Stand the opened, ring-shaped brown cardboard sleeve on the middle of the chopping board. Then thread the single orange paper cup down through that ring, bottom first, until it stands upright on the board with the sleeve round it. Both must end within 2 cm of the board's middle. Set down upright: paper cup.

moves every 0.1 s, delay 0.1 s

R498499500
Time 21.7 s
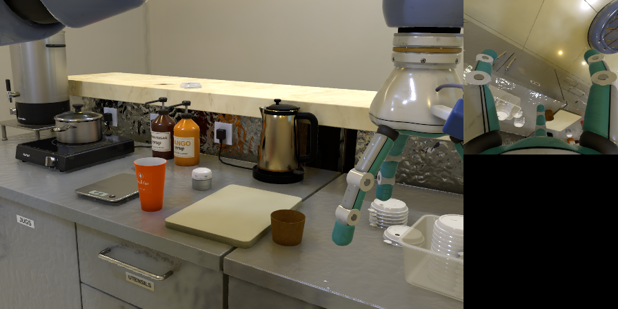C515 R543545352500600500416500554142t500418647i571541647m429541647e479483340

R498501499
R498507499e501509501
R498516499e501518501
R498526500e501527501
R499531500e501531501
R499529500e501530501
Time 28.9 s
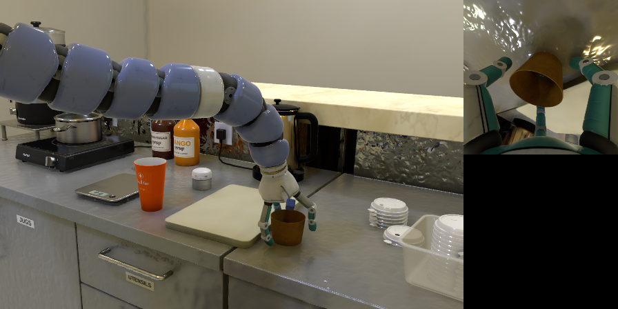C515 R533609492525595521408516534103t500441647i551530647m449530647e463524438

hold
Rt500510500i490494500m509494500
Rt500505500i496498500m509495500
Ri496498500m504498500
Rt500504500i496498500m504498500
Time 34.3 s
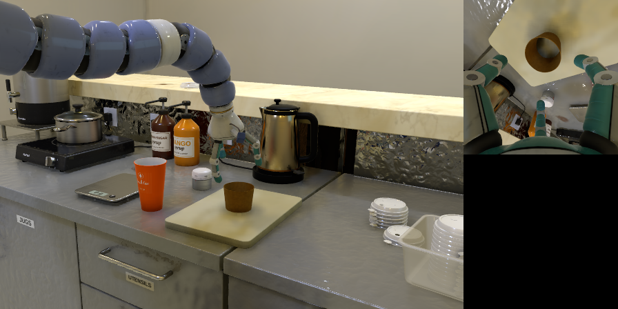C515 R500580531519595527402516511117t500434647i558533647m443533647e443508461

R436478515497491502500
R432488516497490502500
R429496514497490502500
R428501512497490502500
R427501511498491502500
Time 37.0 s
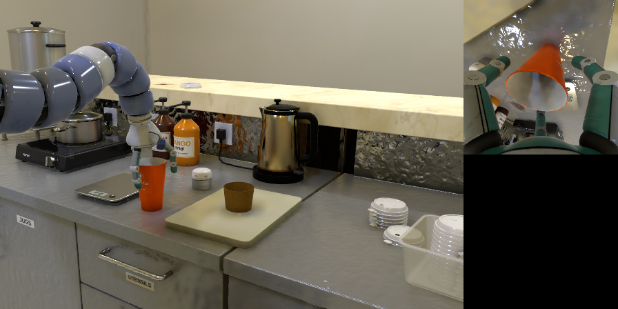C515 R445592540509597524402513486109t500438647i554531647m446532647e417529460

Re499497500
hold
hold
hold
hold
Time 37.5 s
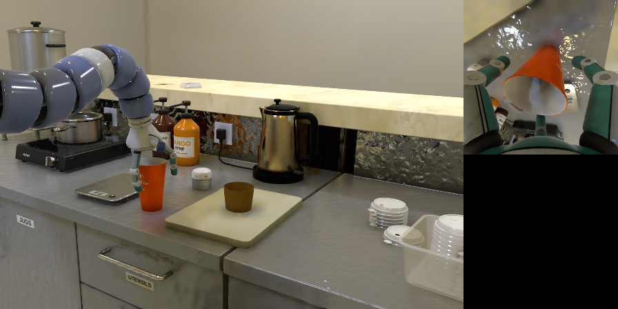C515 R445593540509597524402513486110t500437647i554532647m445532647e417529460

Rt500507500i496498500m504498500
Rt500513500i491495500m509495500
Ri491495500
Ri491495500m509495500
Rt500503500i490494500m509494500
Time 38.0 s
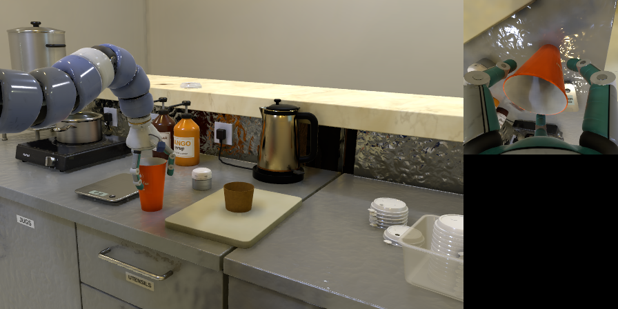C515 R445593540510597524402513486090t500449647i546527647m453527647e417529460

Rt500502500i490494500m510494500
Rt500504500i490494500m510494500
Rt500511500i495497500m505497500
Rt500502500i497499499m502499499
Rt500502499i494497498m506497498
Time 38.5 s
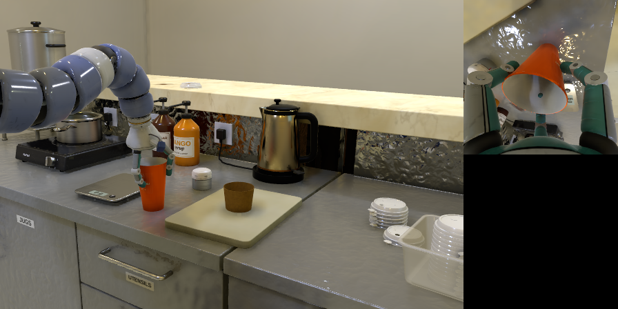C515 R445593540510597524402513486073t500454647i538522647m462523648e417529460

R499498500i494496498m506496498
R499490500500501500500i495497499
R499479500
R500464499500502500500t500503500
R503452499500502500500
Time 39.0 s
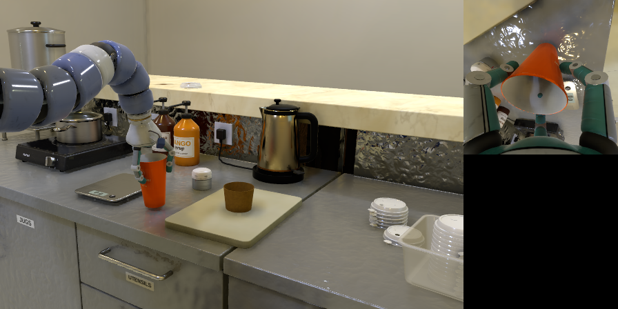C515 R445590540510596524402513487073t500452646i537521647m462521646e417528460

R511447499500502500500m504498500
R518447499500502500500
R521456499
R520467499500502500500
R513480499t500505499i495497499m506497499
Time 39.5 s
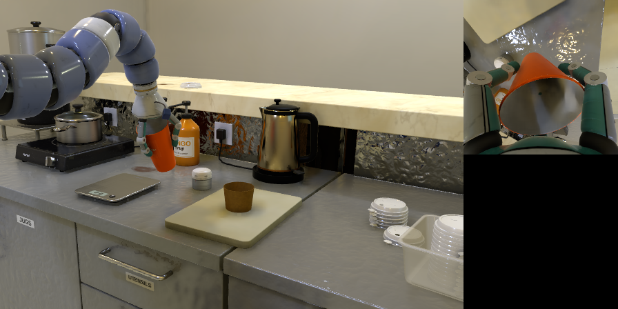C515 R451571540511596525401514490068t500454646i534520646m464520647e421518461

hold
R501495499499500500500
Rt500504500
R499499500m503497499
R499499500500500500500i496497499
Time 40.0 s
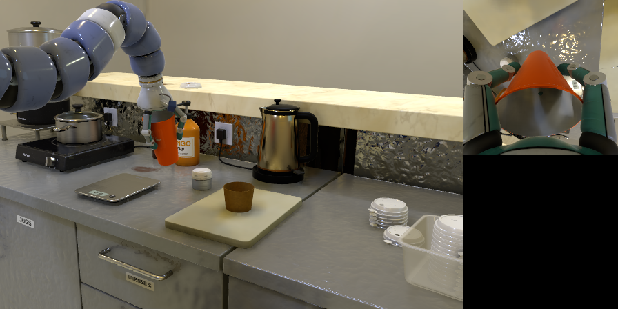C515 R453568540511597524401513490066t500456646i533520646m466520646e424514462

R501499500
R508497499500501500500
R519494497499502501500
R535491495498504502500
R549488493497506503500
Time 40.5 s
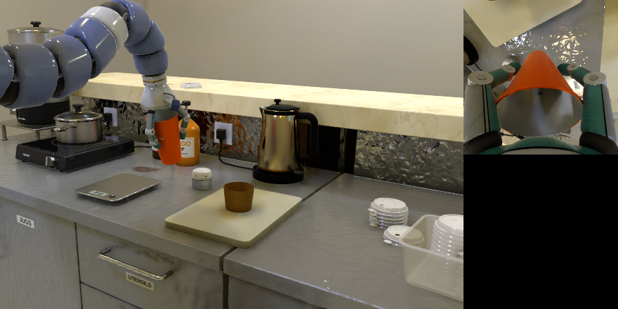C515 R457567539510597523401513491065t500456646i533519646m466519646e425513463

R557487490496508503500
R559484490496509503500e531460518
R557486488495509504500e537462515
R556485488496509504500e542463511
R553486486496509503500e542462509
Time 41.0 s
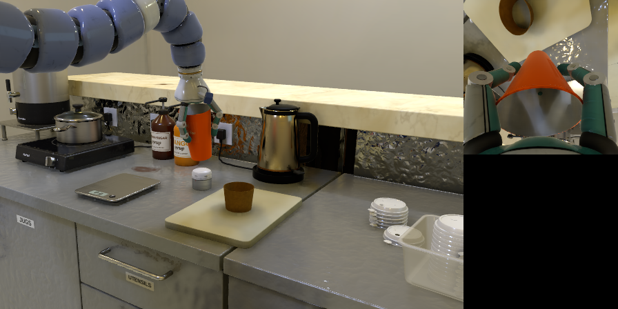C515 R479563535507598517400507502065t500456646i533519646m466519646e436500468

R549486486497507502500e540460506
R544488486497506502500e540459504
R540488488498505502500e541456501
R535490489e536455500
R527490490499502500500e530455499
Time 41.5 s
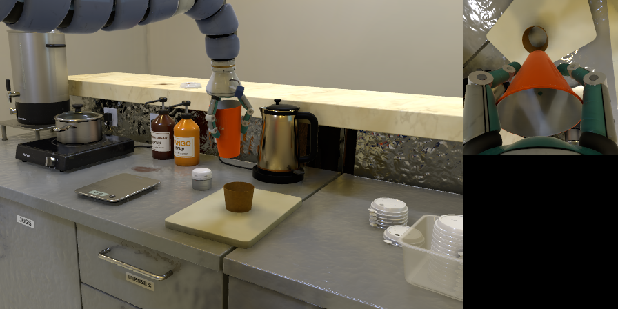C515 R498559531504599512401503511065t500456646i533519646m466519646e451485470

R515494492e519467499
Ri497496500e511478500
Re505490500
hold
hold
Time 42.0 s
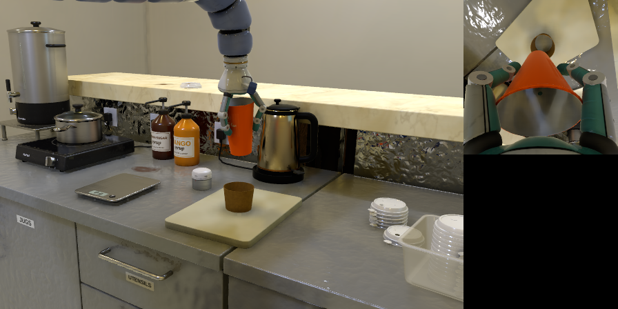C515 R503557529505599511401503512065t500456646i533519646m466519646e459474470

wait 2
Re501499501
R496498498
R495498498
hold
R497500498
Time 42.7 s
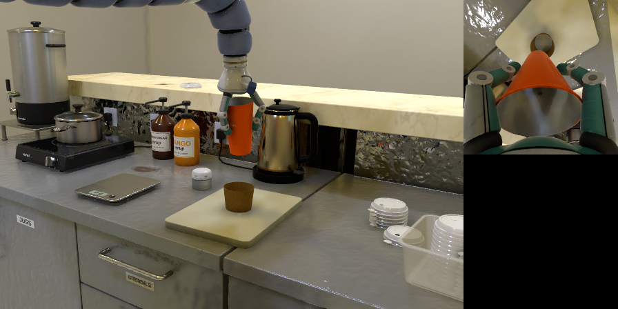C515 R503557529505599511401503512065t500456646i533518646m466519646e458477470

hold
hold
R498499499
R498500498
R498503498e503496502
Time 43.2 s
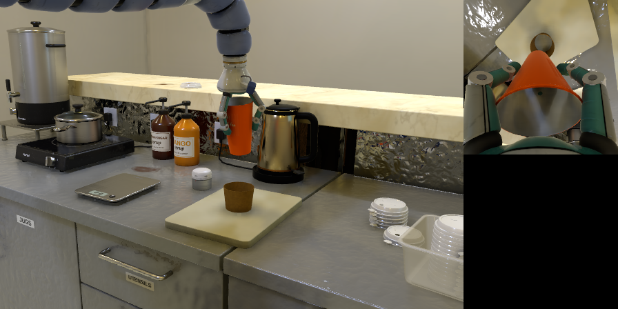C515 R503557529505599511401503512065t500456646i533518646m466519646e457477469

R498509498i496498499m502497500e503501502
R498517499e504503502
R498522499e504507502
R498521499e503512502
R498519500e503514501
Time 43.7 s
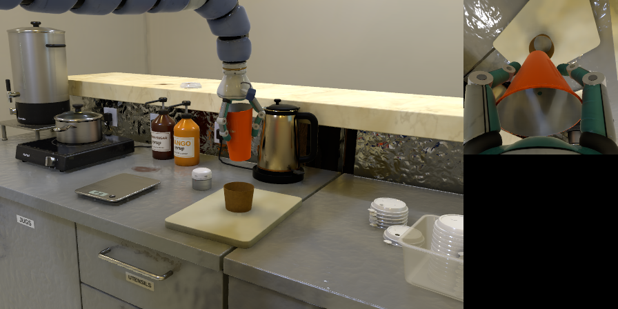C515 R503562529504599511401503512065t500456646i532519646m466519646e458479470

R498517499e502517501
R498518499e502516500
R498518499e502517500
R497520499e502518501
R497518498i497496499e502516501
